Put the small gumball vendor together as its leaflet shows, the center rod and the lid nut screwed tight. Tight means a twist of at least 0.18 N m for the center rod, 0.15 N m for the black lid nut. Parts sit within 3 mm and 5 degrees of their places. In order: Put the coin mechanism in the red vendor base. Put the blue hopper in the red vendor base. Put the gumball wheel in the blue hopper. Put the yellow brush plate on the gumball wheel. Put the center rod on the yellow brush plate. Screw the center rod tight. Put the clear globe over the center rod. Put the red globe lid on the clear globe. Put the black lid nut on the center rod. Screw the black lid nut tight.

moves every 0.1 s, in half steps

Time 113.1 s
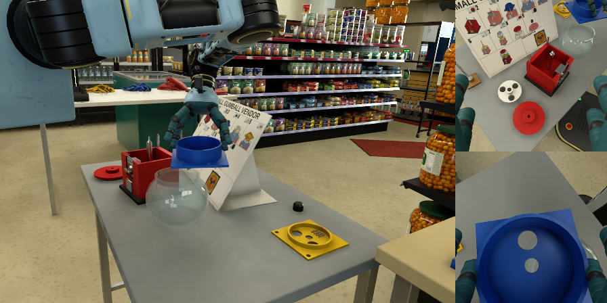C518 R484555440495583444401500510111t519429628i519571628m481562632r481439632e509488400 L392514521575563481475500403112t519566631i519434631m481434631r481566631e317535492

R394464621499572503500
R393468620499572503500
R393472620499572503500
R391476621499572503500
R393486620499574503500
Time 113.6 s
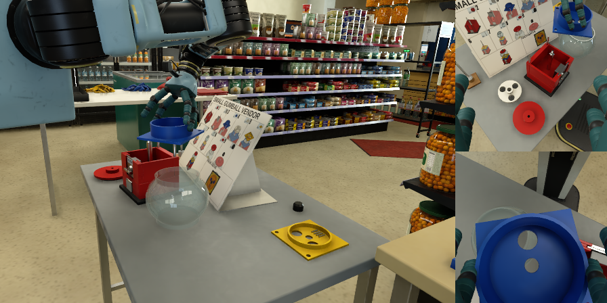C518 R463548465468582452417501556111t519429628i519571628m481562632r481439632e498489418 L392514521575563481475500403112t519566631i519434631m481434631r481566631e317535492

R395496616499572503500
R409510601499566503500
R426524583501558504500
R450536554502542503500
R470540530502526503500
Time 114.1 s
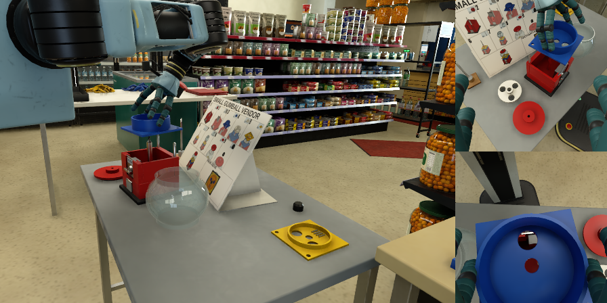C518 R445551485450581469448501586111t519429628i519571628m481562632r481439632e488494428 L392514521575563481475500403112t519566631i519434631m481434631r481566631e317535492

R486530512
R495518503503506501500
hold
hold
R501498497
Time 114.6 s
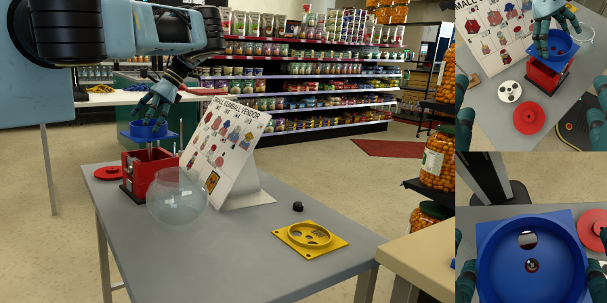C518 R443555487448581473453500589111t519429628i519571628m481562632r481439632e488496428 L392514521575563481475500403112t519566631i519434631m481434631r481566631e317535492

hold
hold
hold
R501496497
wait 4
R499502496499500503500
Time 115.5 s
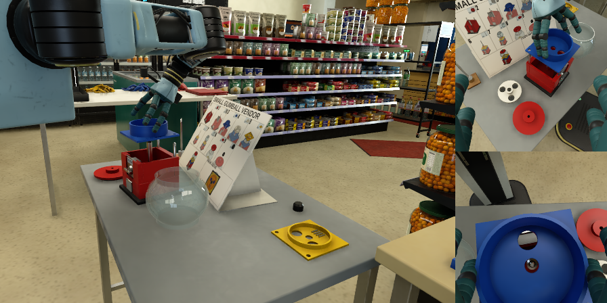C518 R443555487448581473454500589111t519429628i519571628m481562632r481439632e488496428 L392514521575563481475500403112t519566631i519434631m481434631r481566631e317535492

R499506496498500504500
R499510496
R501512497
R501512497
R501512497
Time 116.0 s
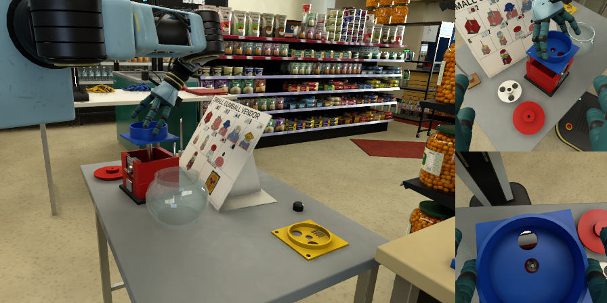C518 R443557487446579472454500589111t519429628i519571628m481562632r481439632e487498429 L392514521575563481475500403112t519566631i519434631m481434631r481566631e317535492

R498512497
R498514497
R499514496
R501514497
R501512497
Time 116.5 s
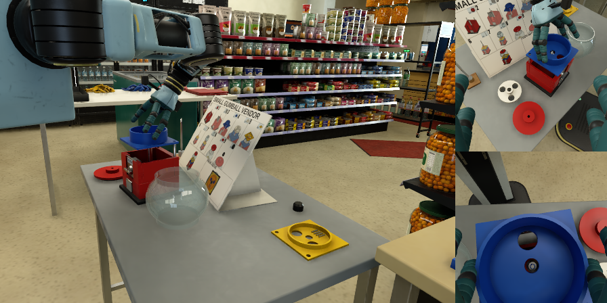C518 R443560487446579472454500589111t519429628i519571628m481562632r481439632e487499429 L392514521575563481475500403112t519566631i519434631m481434631r481566631e317535492

R501512497
R501514497
R501514497
R501514497
R499512496
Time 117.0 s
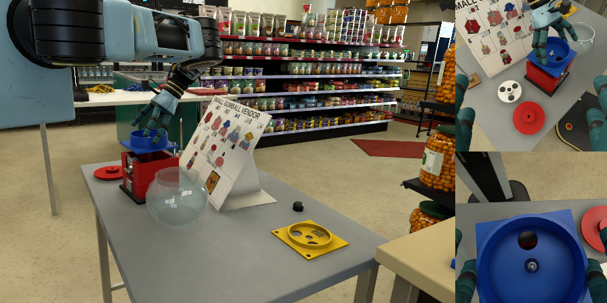C518 R443563487446579472454500589111t519429628i519571628m481562632r481439632e486501429 L392514521575563481475500403112t519566631i519434631m481434631r481566631e317535492

R499514496
R499514496
R501514497
R501514497
R501512497
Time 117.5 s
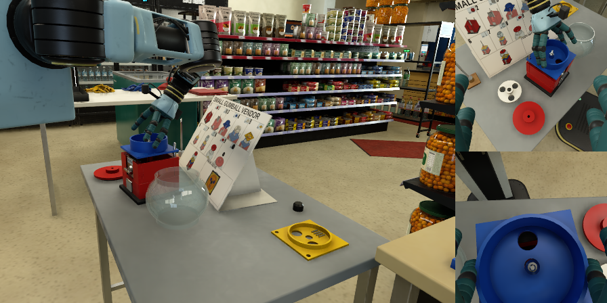C518 R443567487446579472454500589111t519429628i519571628m481562632r481439632e486503429 L392514521575563481475500403112t519566631i519434631m481434631r481566631e317535492

R501512497
R501512497
R501514497
R499514496
R499514496
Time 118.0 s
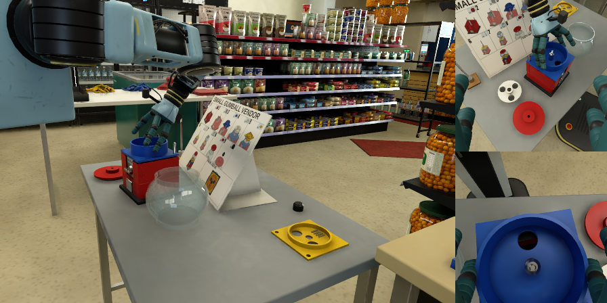C518 R443570487446579472454500589111t519429628i519571628m481562632r481439632e485505430 L392514521575563481475500403112t519566631i519434631m481434631r481566631e317535492

R499514496
R501512497
R501510497
R501498497
hold
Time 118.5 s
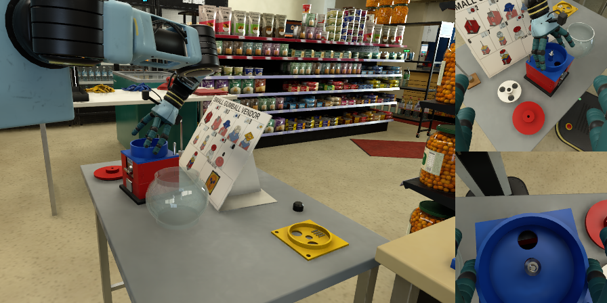C518 R443570487446580472453499588111t519429628i519571628m481562632r481439632e485505430 L392514521575563481475500403112t519566631i519434631m481434631r481566631e317535492

hold
hold
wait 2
Lt500502499i500498499m500498499r500502499
Lt500509496i500491496m500491496r500509496
Lt500519489i500481489m500481489r500519489
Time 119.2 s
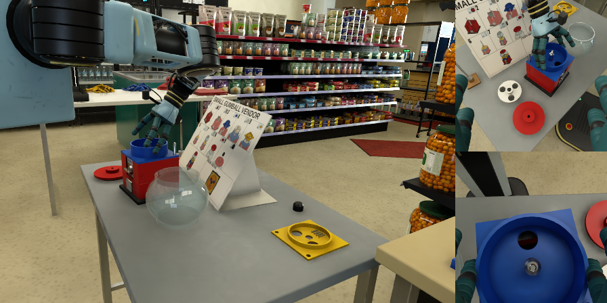C518 R443570487446580472453500589111t519429628i519571628m481562632r481439632e485505430 L392514521575563481475500403112t519569630i519432630m481432630r481568630e317535492

Lt500524484i500476484m500476484r500524484
Lt500519486i500480485m500480485r500520485
hold
Li500494495m500494495r500506495
hold
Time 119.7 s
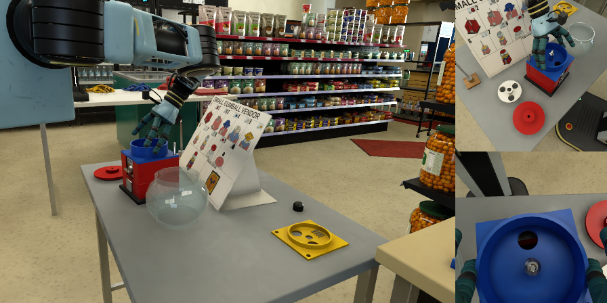C518 R443570487446580472454500589111t519429628i519571628m481562632r481439632e485505430 L392514521575563481475500403112t519594613i519409616m481409616r481591616e317535492

hold
Rm500491502r500509502 L514528503502490506500t500487509i500513509m500513509r500487509
R498498497m500501500r500501500 L529560507504480512500i500513509m500513509r500487509
Rt500498498i500502498m500502500r500498500 L550598512502470518500t500487508i500513508m500513508r500487508
R501494497t500495497i500505497m500504499r500496499 L561620514504464519500t500490507i500510506m500510506r500490506
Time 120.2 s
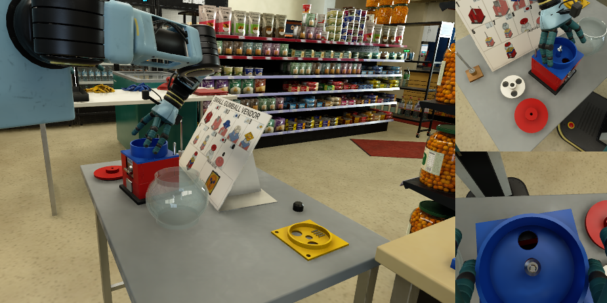C518 R443570487446580472454500589111t519428628i519571628m481564631r481437631e485505430 L395522523573567487483500401112t519581622i519419622m481419622r481581622e317537489

R504482499t500498499i500502499 L570634513502460518500t500490506i500509505m500509505r500492505
R511466502500502500500 L572640513502458513500t500486508i500514508m500514508r500486508
R523444501499510503500m500507497r500492497 L574642509501456509500t500485505i500513506m500513506r500487506
R538426496499520503500m500507496r500492496 L578642507502456506500t500488503i500512504m500512504r500487504
R565408485498540504500 L578640504503454501500t500487501i500510502m500510502r500489502
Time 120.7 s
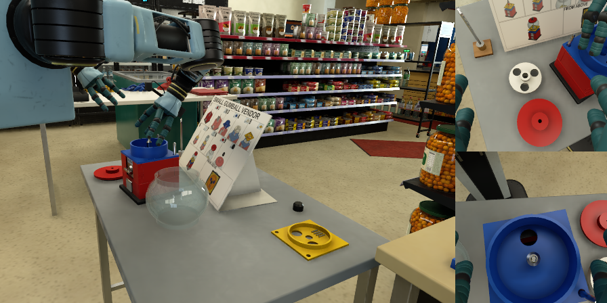C518 R446563488445579474458500591111t519426627i519573627m481570629r481430629e488501428 L410551527567574507512499401111t519562631i519435630m481435630r481565631e316541483

R588398469499556506500e590418412 L580638503503452498500t500488500i500513501m500513501r500487501
R611398450497572509500e591382382 L578634504504452495500t500489500i500512500m500512500r500488500
R623410432497580514500e576364360 L576628501504454495500t500489500i500511500m500511500r500489500
R632434416499584523500r500499500e566388338 L564608502504464495500t500489500i500511500m500511500r500490500
R636458404502584528500e560434325 L552586501505474497500t500489500i500511500m500511500r500489500
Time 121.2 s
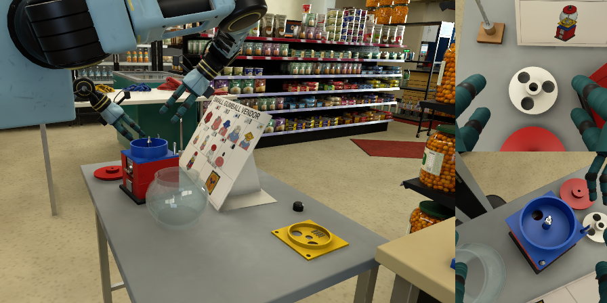C518 R467544479434575503504499600111t519426627i519573627m481573627r481427627e505480404 L426578529562573529542500409076t519544632i519452631m481451631r481548632e325552477

R630490396505576535500e555490319 L533554499503484498500t500490500i500511500m500511500r500489500
R617512395510566539500e545534328 Lt500496500i500511500m500511500r500489500
R596522407509548535500 Lt500497500i500504500m500504500r500496500
R575516426510530525500 Lt500486497i500520497m500520497r500481497
R546508454506516515500 L498500501t500495499i500507499m500507499r500493499
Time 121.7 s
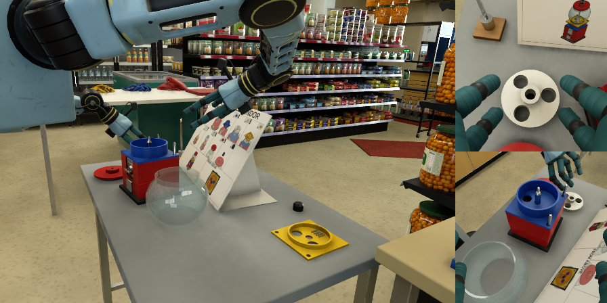C518 R490544461427557538546500589111t519426627i519573627m481573627r481426627e513482372 L430585529561572534548500412050t519532631i519466631m481466631r481534631e330556475

Lt500502500i500500499m500500499r500500499
R507500493 Lt500507501i500493501m500493501r500506501
Li500495501m500495501
hold
hold
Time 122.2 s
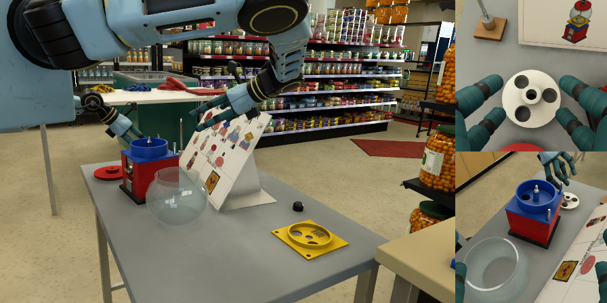C518 R493545458426554541549500587111t519426627i519573627m481573627r481426627e514484368 L430585529561572534548500412051t519534631i519466631m481466631r481534631e330556475

hold
R497500499
R496500501 L498498501
hold
hold
R497498499 L497500499
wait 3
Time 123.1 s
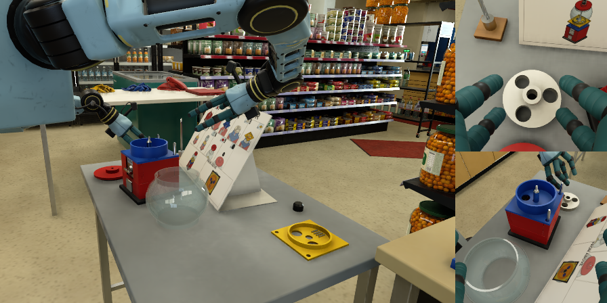C518 R493545458426554541549500587111t519426627i519573627m481573627r481426627e514484368 L430585530561572534548500412052t519534631i519466631m481466631r481534631e330556475

L513526505500494500500t500497500i500505499m500505499r500495499
L528552512500488500500t500489498i500517496m500517496r500483496
L536568517500488500500t500495499i500507499m500507499r500493499e553528485
L533564516t500501501i500498501m500498501r500503501
L526554513t500505501
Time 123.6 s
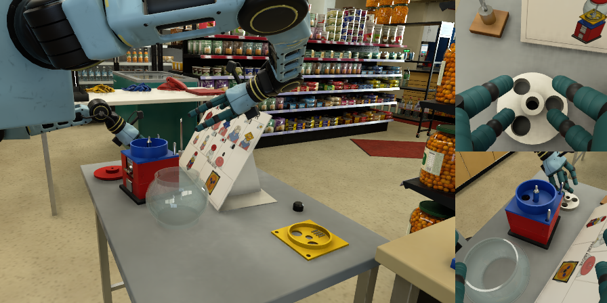C518 R493545459427554541549500587111t519426627i519573627m481573627r481426627e514484369 L435594532559572537553500415037t519528630i519475630m481475630r481525630e336559473

L520546511r500506501
L513530508
hold
Li500499500m500499500
hold
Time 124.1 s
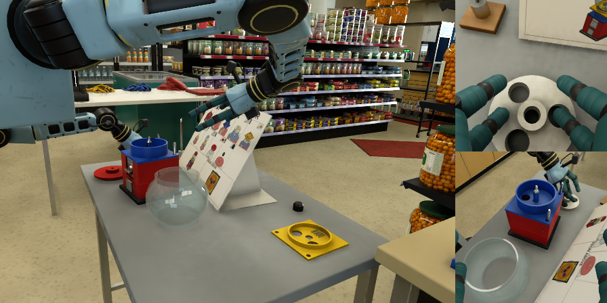C518 R493545458426554541549500587111t519426627i519573627m481573627r481426627e514484368 L438600534558572537553500415046t519531631i519469631m481469631r481531631e340561473

hold
Lm500510501r500490501
Lm500517496r500483496
Lm500517496r500483496
Lm500516495r500484495
Lm500516494r500484494
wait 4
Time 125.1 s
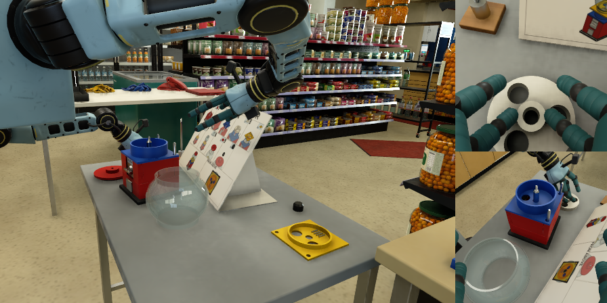C518 R493545458426554541549500587111t519426627i519573627m481573627r481426627e514484369 L438600534559572537553500415046t519531631i519469631m481480630r481521630e340561473

L499480498500502500500
L496458498500508500500
L492424496498518501500
L484400491499530503500e465466555
L476376483498546504500e454448571
